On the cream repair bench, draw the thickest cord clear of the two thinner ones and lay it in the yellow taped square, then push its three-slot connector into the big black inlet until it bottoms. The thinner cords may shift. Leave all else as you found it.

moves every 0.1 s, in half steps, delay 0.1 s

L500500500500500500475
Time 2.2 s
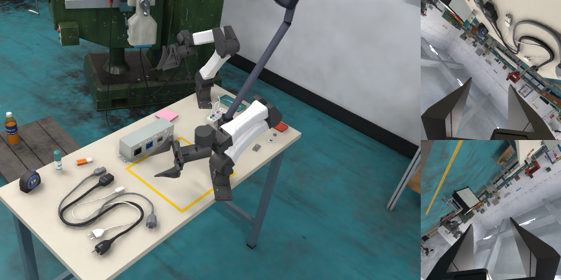C537 R476767725417522448537452421075 L488759541408516463540545420075

R501492491503498499500 L493504503500500496500
R502478478510492499500 L483510506503498488500
R502460457517486499500 L467514508506496478500
R502440441524480498500 L452516511507496469500
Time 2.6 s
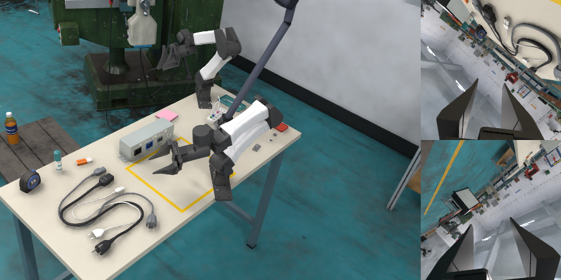C537 R477763719421526444542457420075 L484762542411526463545544422050

R502432429529478498500 L443522513508496463500
R504432423530476497500 L442528512509494461500
R505442417530476497500 L442534512511494458500
R506448411530476497500 L441530514511494458500
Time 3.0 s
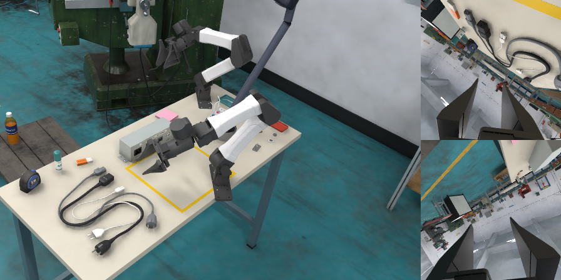C537 R478752704432539438555472422075 L473768545422550463558535426050

R506458408529478498500 L440526515512494460500
R503464404528478500500 L441528516512494460500
R501468401530478501500 L443530517510494459500
R497470398528476503500 L443534517510494459500
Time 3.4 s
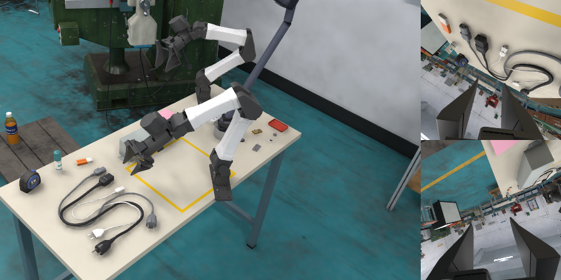C537 R479747686444553437567485428075 L462773547439571465568525431050

R495478395530476501500 L443534517510494459500
R497486391530478501500 L444534516511494458500
R501492401526480499500 L444532516511494458500
R504494419522484499500 L444534516511494458500
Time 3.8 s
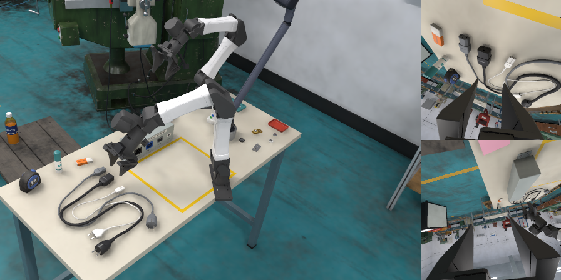C537 R479746670452563439577497436075 L453778550457585468574513434050

R505494449513490498500 L451532515508494463500
R502494473 L465526512507496469500
R501496491 L479518508503496479500
L490512506502498489500
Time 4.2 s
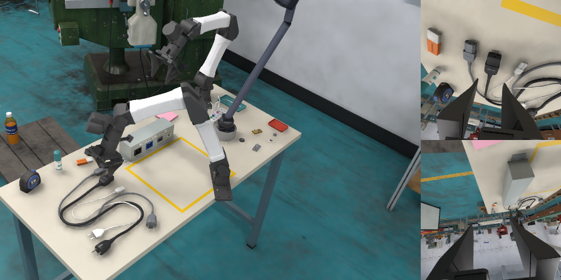C537 R480745663455566440580500440075 L446782552476593472578501437050

hold
hold
L495520501
L494534499499498497500
L492554498
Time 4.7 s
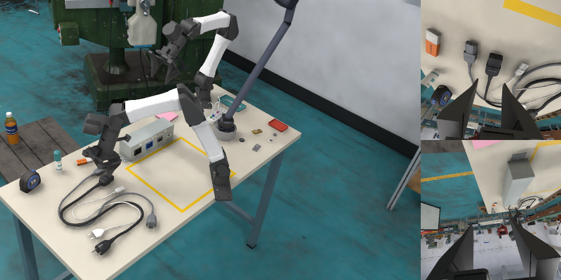C537 R480745663455566440580500440075 L445783552477593472578501437050

L495568497501498498500
L499568497
L503554499500498496500
L504538498
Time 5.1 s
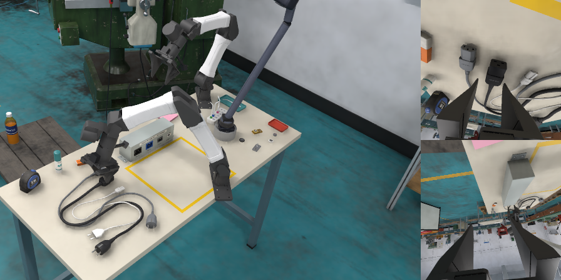C537 R480745663455566440580500440075 L444792551476593472578501437050

L503530495
L502524497
L504520498
hold
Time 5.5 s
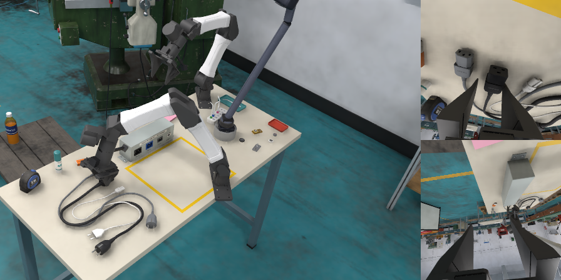C537 R480745663455566440580500440075 L443794551477593472578501438050

hold
L505518496501498498460
L506518494501498498460
L508516495499498497460
L505514496499498497490
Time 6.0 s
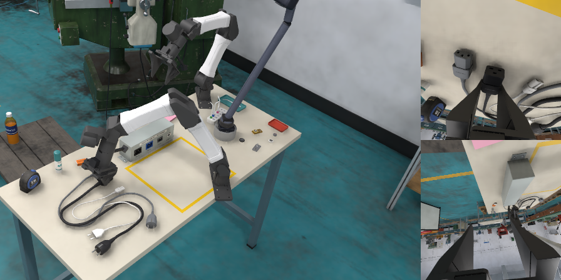C537 R480745663455566440580500440075 L443795551477593472578501438033

L505514496499498497490
L505514496499498497490
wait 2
L525504494502496497500
L546496493503494495500
L578492498505488491500
L596488506507482492500
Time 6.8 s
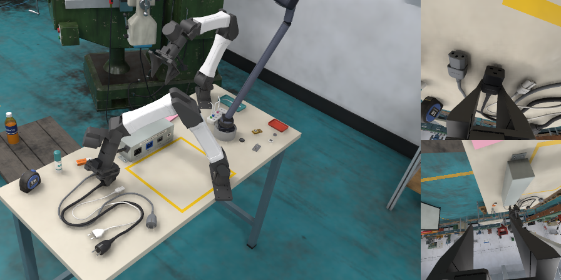C537 R480745663455566440580500440075 L449795550479594473580500440033

L604486524506478494500
L603486542504474498500
L599490552503472499500
L600494559504470498500
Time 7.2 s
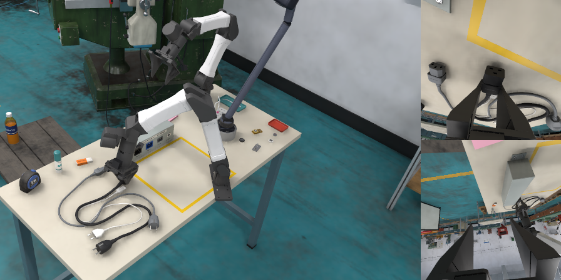C537 R480745663455566440580500440075 L467793557484595473588501452033

L599498564502472497500
L596500562500472496500
L587500554501476494500
L570500539501480494500
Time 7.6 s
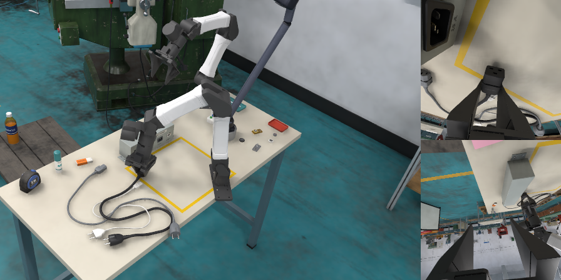C537 R480745663455566440580500440075 L481793568487595473594503467033

L550502522
hold
hold
hold
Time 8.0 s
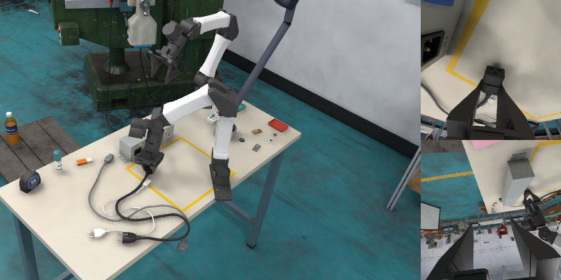C537 R480745663455566440580500440075 L485793571489595472596503471033

hold
L518498501499496495500
hold
hold
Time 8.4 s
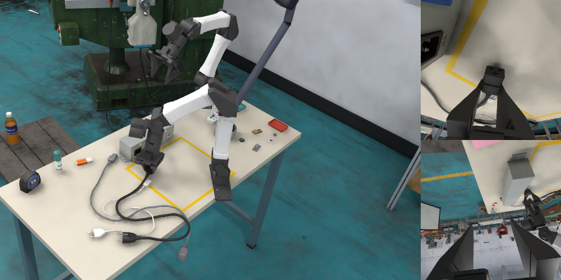C537 R480745663455566440580500440075 L485793571490595472596501471033

hold
hold
hold
hold
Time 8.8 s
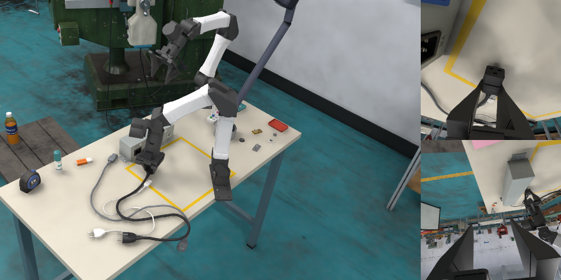C537 R480745663455566440580500440075 L485793571490595472596501471033

hold
hold
hold
hold
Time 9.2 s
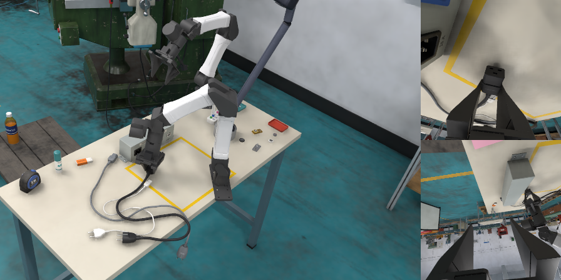C537 R480745663455566440580500440075 L485793571490595472596501471033

hold
hold
hold
hold
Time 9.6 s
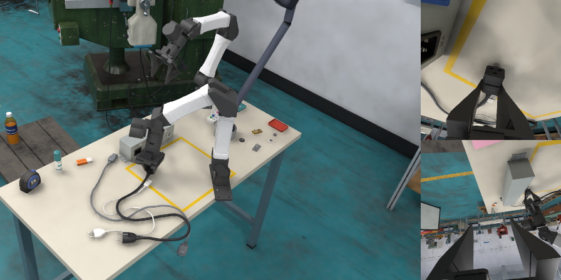C537 R480745663455566440580500440075 L485793571490595472596501471033

hold
hold
hold
hold
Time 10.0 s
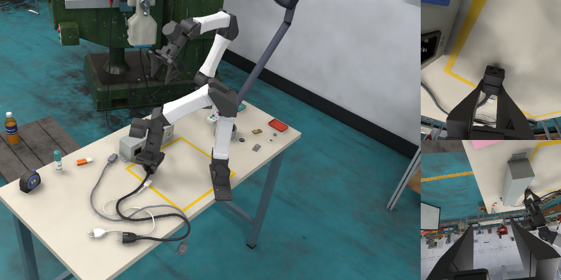C537 R480745663455566440580500440075 L485793571490595472596501471033

hold
hold
hold
hold
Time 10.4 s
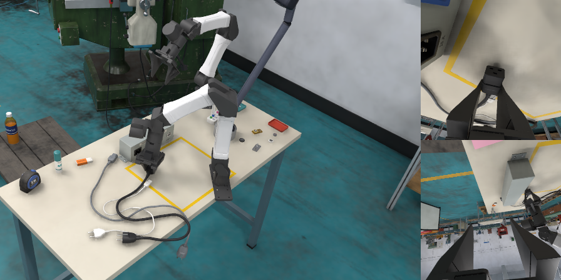C537 R480745663455566440580500440075 L485793571490595472596501471033

hold
hold
hold
hold
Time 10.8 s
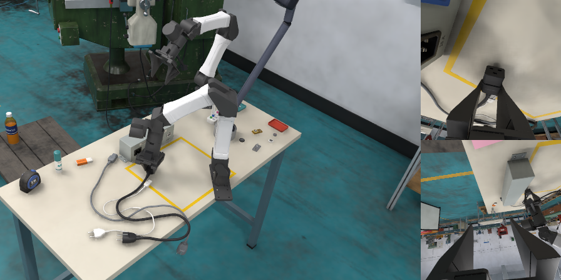C537 R480745663455566440580500440075 L485793571490595472596501471033

hold
hold
hold
hold
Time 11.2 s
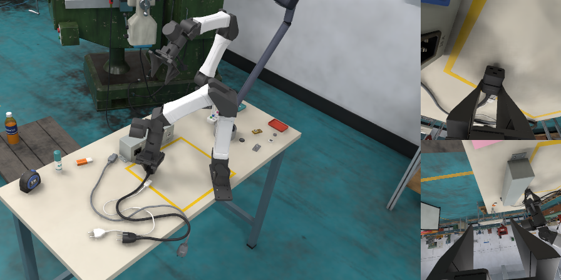C537 R480745663455566440580500440075 L485793571490595472596501471033

hold
hold
hold
hold
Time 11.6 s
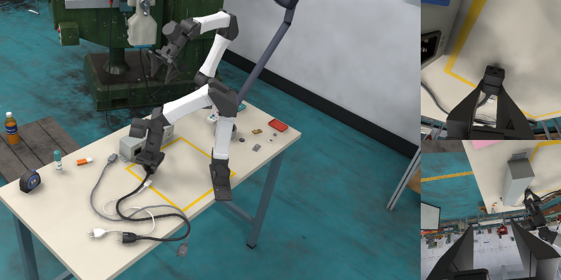C537 R480745663455566440580500440075 L485793571490595472596501471033

hold
hold
hold
hold
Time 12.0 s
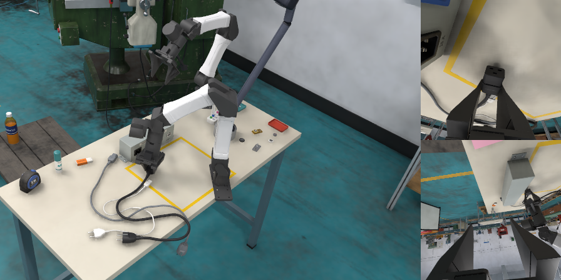C537 R480745663455566440580500440075 L485793571490595472596501471033

hold
hold
hold
hold
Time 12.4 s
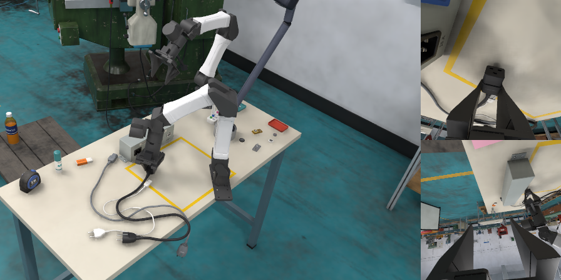C537 R480745663455566440580500440075 L485793571490595472596501471033

hold
hold
R500500500503502499479 L511504502501498498513
L509506501
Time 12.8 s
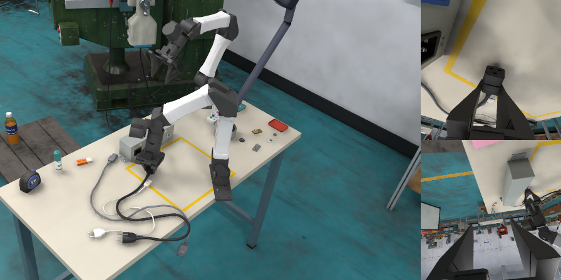C537 R480745663455567440580500440068 L485793571490595472596501472035

L511490493498506499500
L507466483499514502500
L505444468497526505500
R500498496 L497432454494534510500
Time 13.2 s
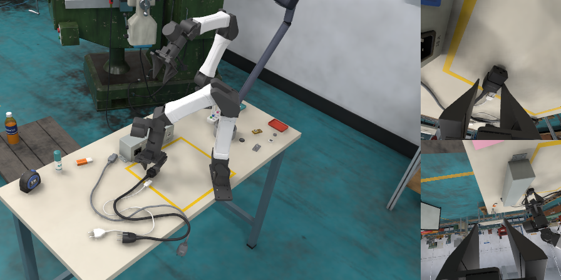C537 R480745663455567441580500440054 L487790568488595472593500463046

R502500478 L493438449495538513500
R504504454501498498500 L494452448495540513500
R505508421 L493468445495542513500
R505512398500496500500 L491478444494542515500
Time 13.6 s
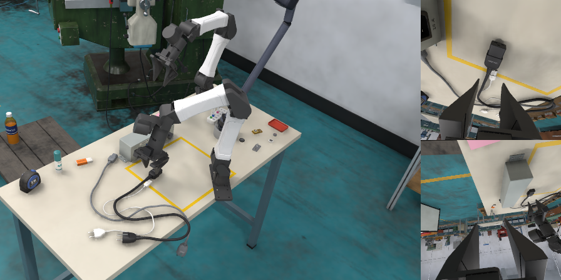C537 R481747656457569441581500441054 L487781558475593473580504441046

R507514383500496500500 L497488447494542515500
R507514379500496500500 L500494449496542511500
R508514377500496500500 L503498448496542511500
R509518375500496500500 L502500445496540511500
